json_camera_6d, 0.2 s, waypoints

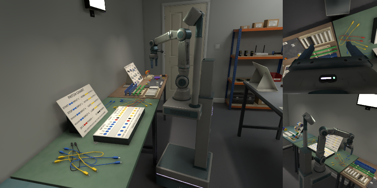R 131 -286 1729, 5 95 32, -43 31 -85, 110. Base. Camera 639, -5 -95 -32
{"arm": {"position": [0.131, -0.286, 1.729], "rotation": [0.902, 0.100, -0.420, -0.429, 0.311, -0.848], "gripper": 0.110}, "base": [0.000, 0.000, 0.000]}

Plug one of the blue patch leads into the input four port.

{"arm": {"position": [0.131, -0.286, 1.729], "rotation": [0.902, 0.100, -0.420, -0.429, 0.311, -0.848], "gripper": 0.110}, "base": [0.006, 0.000, 0.081]}
